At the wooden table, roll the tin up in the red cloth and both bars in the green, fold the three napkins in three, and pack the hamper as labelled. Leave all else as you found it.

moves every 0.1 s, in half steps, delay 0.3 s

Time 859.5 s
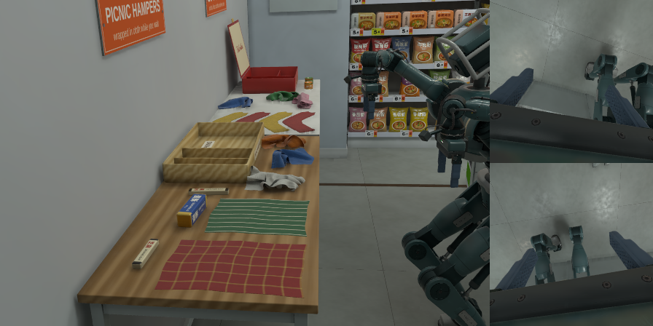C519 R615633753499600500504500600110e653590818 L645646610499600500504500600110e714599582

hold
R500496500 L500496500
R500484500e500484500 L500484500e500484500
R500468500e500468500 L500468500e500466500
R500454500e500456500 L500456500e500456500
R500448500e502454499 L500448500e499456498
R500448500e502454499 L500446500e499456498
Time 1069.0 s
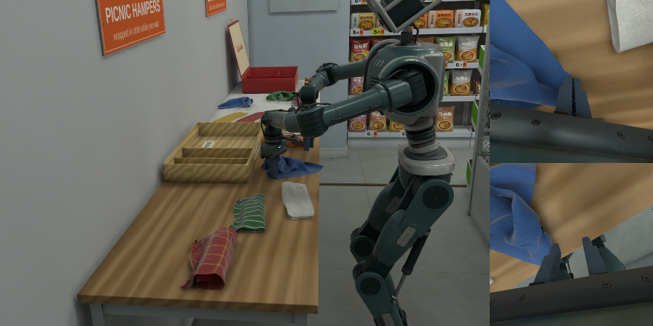C519 R555662736500600500551500586034e582602807 L518673694501600500445500417002e546603627

hold
hold
R498502491500506500500 L496500501
R494500482500514500500 L490500500
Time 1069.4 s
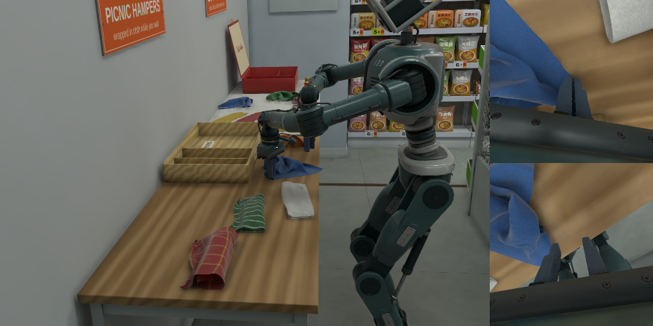C519 R555662735500600500553500585034e582602806 L516672694501600500443500418002e546603627

R490500472499520498500 L484500502
R488500466499524498500 L481500502e496492511
R489500463500526500500 L480500503
R487500462500526500500 L480498503
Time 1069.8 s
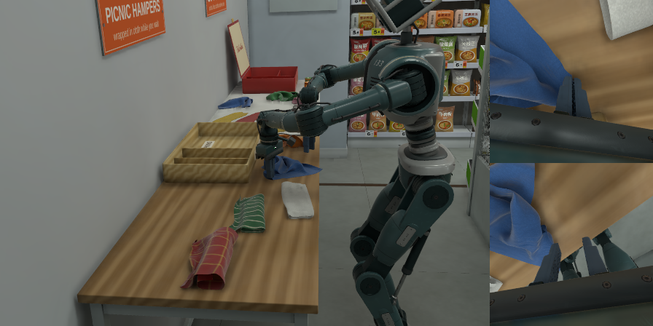C519 R554662732500600500560500580034e580603804 L514672694501600500443500418002e546603628

R487500462500526500500 L480498503
R487500462500528500500 L478500502
R487500462500528500500 L478500502
R487500462500526500500 L480500503
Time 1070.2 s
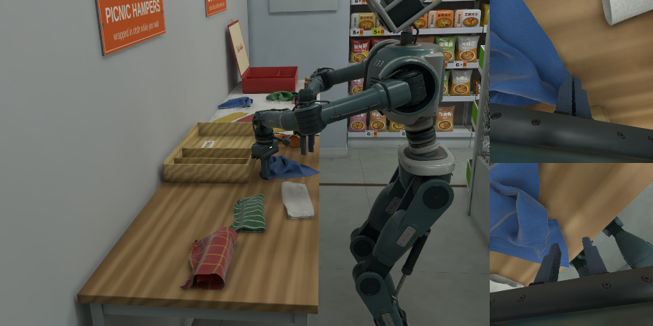C519 R552662724500600500574500567034e575606797 L510672694501600500443501418002e546602631

R487500462500526500500 L480500503
R489500463500526500500 L480500503
R488500466500524500500 L481498502
R491500469500520500500 L483498501
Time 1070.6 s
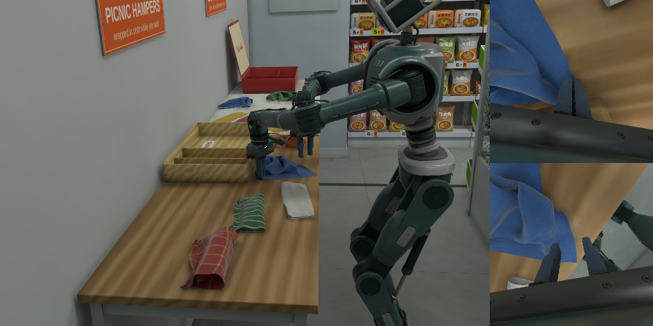C519 R549662716500600500586500552034e571608789 L506672695501600500443501418002e545602634

R493500478500516500500e489498480 L487500500
R496500485500510500500 L491500502
R497500492
R500500497500502500500 L498500501498500501500
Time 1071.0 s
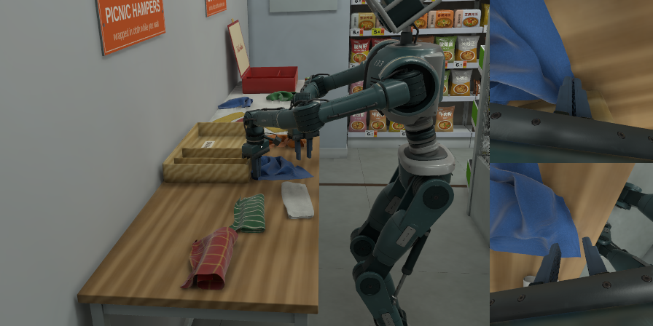C519 R547662710501600500593500538034e568609783 L502672695501600500443501418002e545602636

R500500500
hold
hold
R501504494500502500500 L502500499
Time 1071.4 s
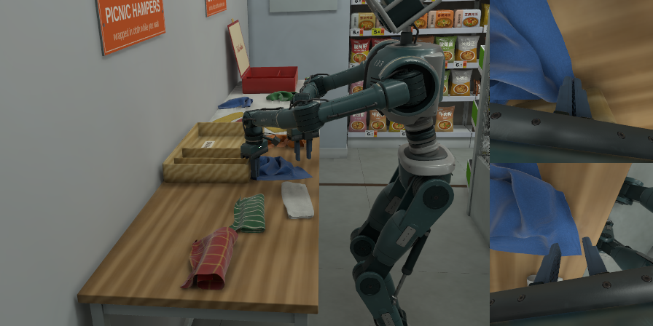C519 R547662709501600500593499536034e567609782 L502672696500600500443500418002e545602637

R502508486500504500500 L503500500
R503512478500506500500 L504500499
R503512472500506500500 L507500499
R504514469500508500500 L507500499
R501514469500508500500 L507500499
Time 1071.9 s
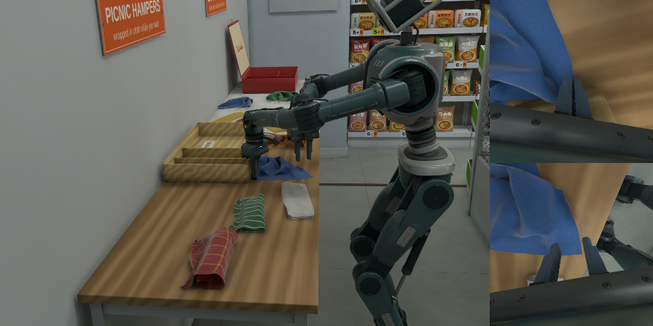C519 R547663707500600500594500534034e567610779 L502672696500600500443500418002e545602636

R502516470498508501500 L506500501
R503518472498508501500 L506500501
R503522478500506500500 L506500501
R501526482500504500500 L507500499
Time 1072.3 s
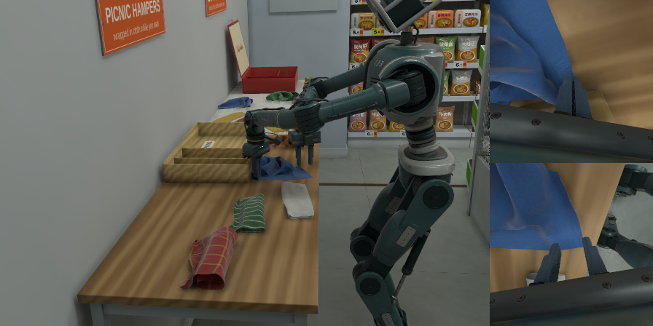C519 R548666701500600500596500528034e566612774 L504672695500600499443500418002e545602635

R501526489 L507500499
R501524494500502500500 L506500501
R499520498
R500514500 L503500500
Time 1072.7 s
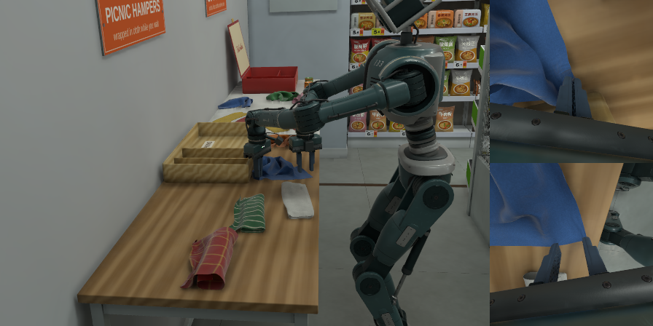C519 R548671696500600500597500525034e566615770 L505672695500600500443500418002e545602635

hold
hold
hold
R500502500
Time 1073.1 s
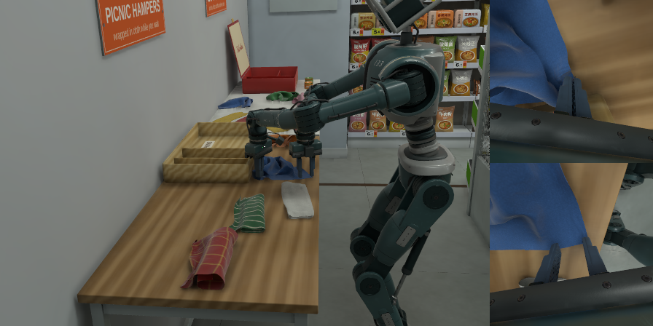C519 R548674696500600500597500524034e567617769 L506672696500600499443500418002e545602634

R500504500
R500508500
R500508500
R500508500
R500508500
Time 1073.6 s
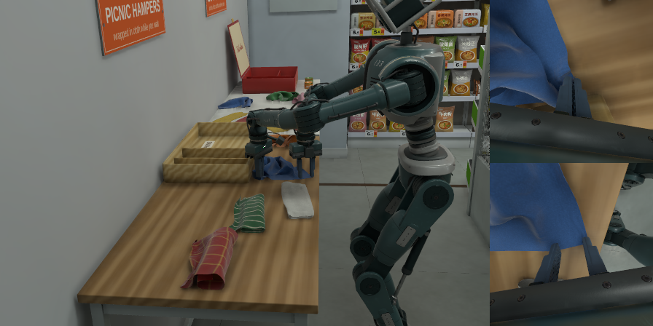C519 R548675696500600500597500524034e567617769 L506672695500600499443500418002e545602634

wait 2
R500508500500500500490
R500506500500500500490
R500506500500500500490
R501506502499500498490
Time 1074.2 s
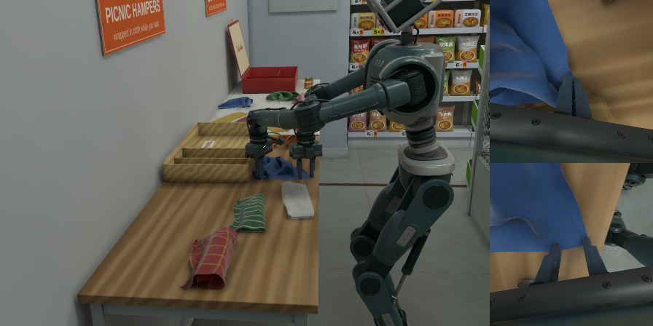C519 R548675696500600500597500524033e567617769 L506672695500600499443500418002e545602634

R501506502499500498490
R501506502500500500492
R501506502502500499493
hold
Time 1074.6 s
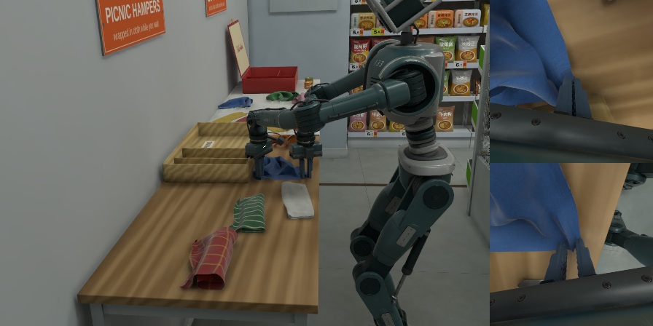C519 R548675696500600500597500524009e567617769 L506672695500600499443500418002e545602634

R500506500500500500495
hold
hold
hold
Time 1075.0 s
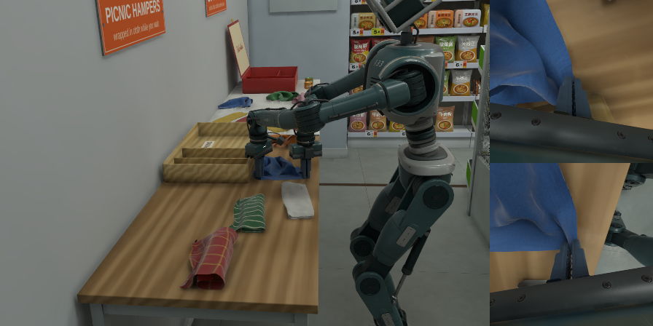C519 R548675696500600500597500524002e567617769 L506672695500600499443500418002e545602634

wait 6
R502490506499498498500 L500488500
R503472510499494498500 L502472499
R501448514500490500500 L503454500
R502432516500488500500 L504446499
R502426522500488500500 L504440499e496468488
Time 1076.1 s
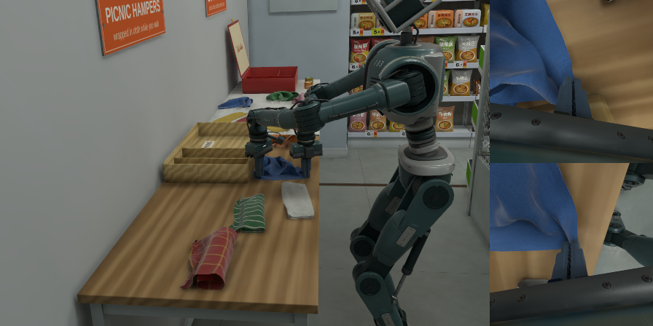C519 R548673697500600500597500526002e567616771 L506669695500600500443500418002e545600633

R504428528500484500500 L506440498500498500500e494462489
R503432533501480502500 L507440499501494502500e496466488
R501434540501476502500 L510442500501492502500
R499438544501472502500 L512442499500490503500
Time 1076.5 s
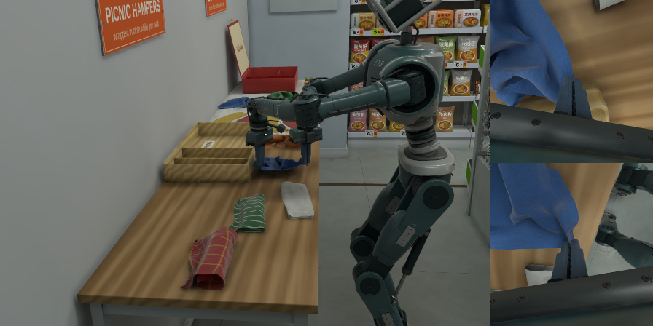C519 R549657702499600499593501536002e565610775 L507656695500600500444500417002e544594631

R499442547501470502500 L515446496500488503500
R497444551502468503500 L519446498500488503500
R495446552502468503500 L520446499501486502500
R493446552502466503500e513452546 L523446500500486503500
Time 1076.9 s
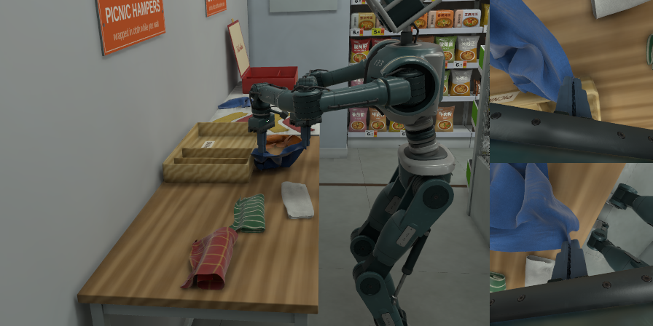C519 R549644711498600500584502554002e566602783 L510644695498600500450499413002e544588628

R491448550502466503500e516438549 L524446501500486503500
R488446550502466503500e519444546 L527446502501486504500
R487448548502466503500e520458538 L528448503502486503500
R484448548502466503500 L529446505502484503500
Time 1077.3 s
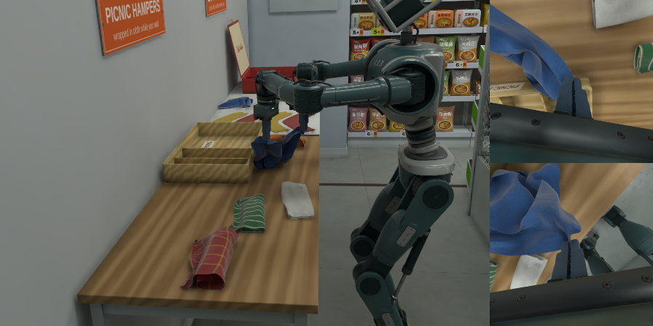C519 R547634721496600500570503571002e569592793 L514634695495600500458498409002e544583626

R483446546502466503500e522460531 L531446506500484503500e501468502
R484446544504466505500e524450530 L535446508500486503500e501464504
R484448541504466505500e521456524 L537448511501486504500
R484450538504466505500 L540450512504484505500
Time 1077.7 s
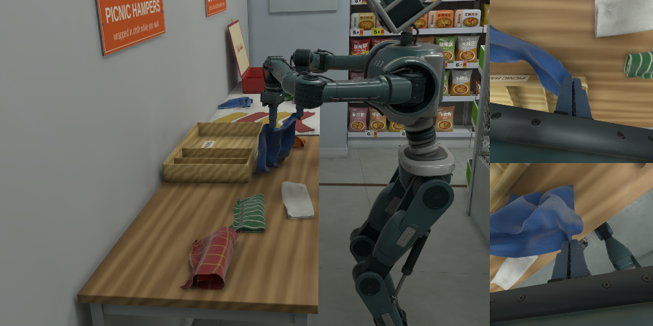C519 R544622731493600501551503586002e573584801 L520622696493600501469499405002e544578624

R486450537504468505500e521468519 L540450512504484505500
R489454534504470505500e522460518 L538454513502484503500
R491460527504474505500e520466515 L536462513501486504500
R493472521504480505500 L529472510501490504500
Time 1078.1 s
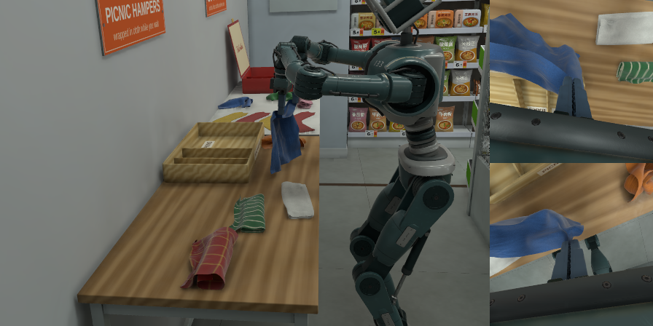C519 R541611739490599501528502596002e578576805 L528611698489599502479499402002e545572625

R494480512502486503500 L519480508501492502500
R498490507 L509490505
hold
R500500500 L500500500
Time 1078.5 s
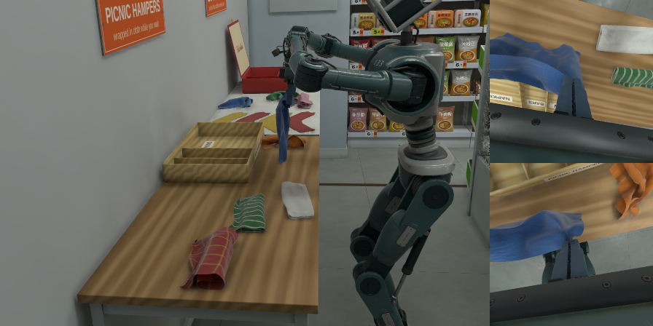C519 R540605744487599501513500599002e581571808 L534605701486599502487500401002e545567627

hold
hold
hold
R500500500500498500500
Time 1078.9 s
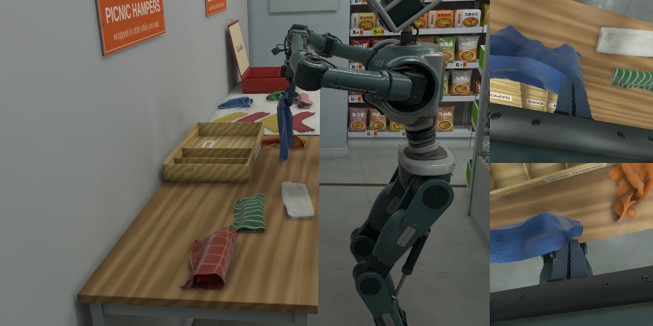C519 R540604744487599501513500599002e581571808 L535604701487599502488500401002e545567627

hold
hold
hold
hold
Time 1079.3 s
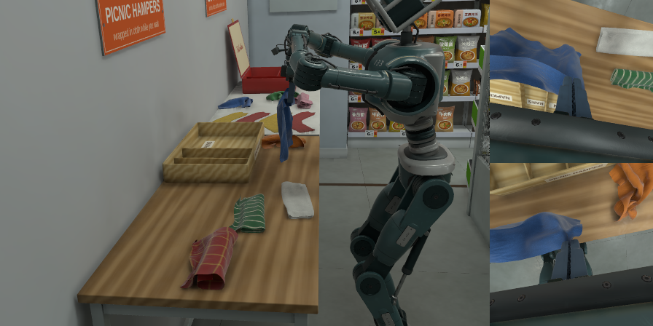C519 R540604744487599501512500599002e581571808 L535604701487599502488500401002e545567627

hold
hold
hold
hold
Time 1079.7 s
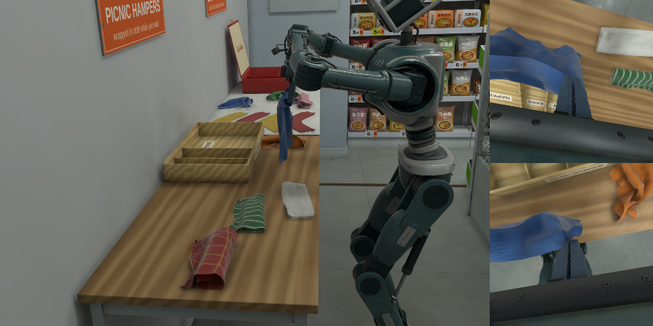C519 R540604744487599501512500599002e581571808 L535604701487599502488500401002e545567627

hold
hold
hold
hold
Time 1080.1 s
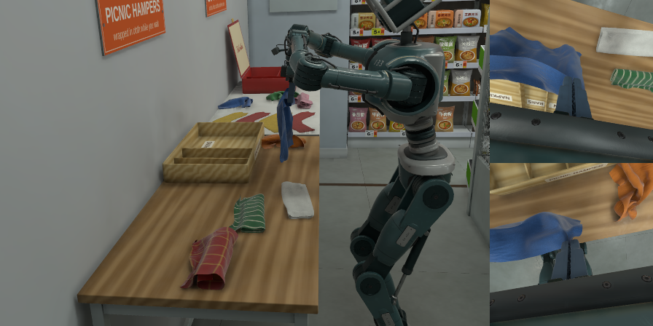C519 R540604744487599501512500599002e581571808 L535604701487599502488500401002e545567627

hold
hold
hold
hold
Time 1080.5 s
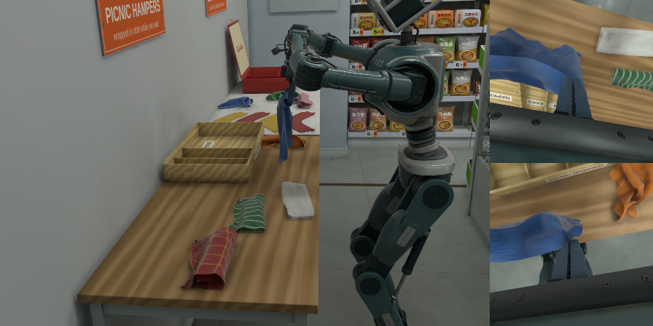C519 R540604744487599501512500599002e581571808 L535604701487599502488500401002e545567627

hold
hold
hold
hold
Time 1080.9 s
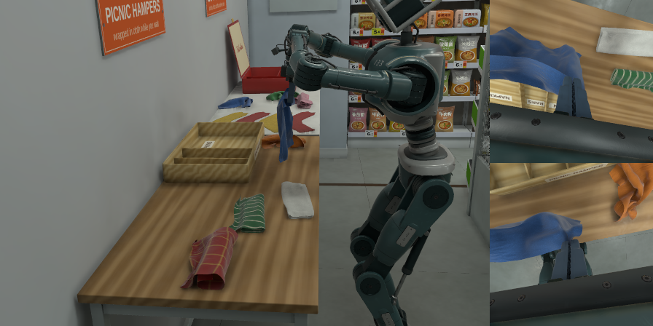C519 R540604744487599501512500599002e581571808 L535604701487599502488500401002e545567627

R512504499 L512504499
R523508497500500497500 L523508497
R538512496 L538510496500500497500
R546514497499500496500 L546514494499500496500
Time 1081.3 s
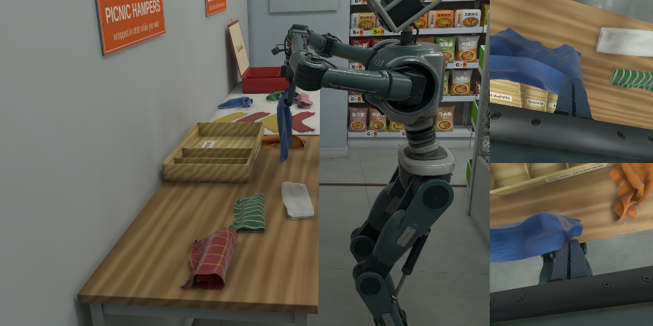C519 R541605744487599501512500599002e581571808 L535605701487599502488500401002e545567627

R550516496499500496500 L549516494499500496500
R550516496501500494500 L549516494499500496500
R549516494501500494500 L550516496501500494500
R551516493 L552518495499500493500e500502500
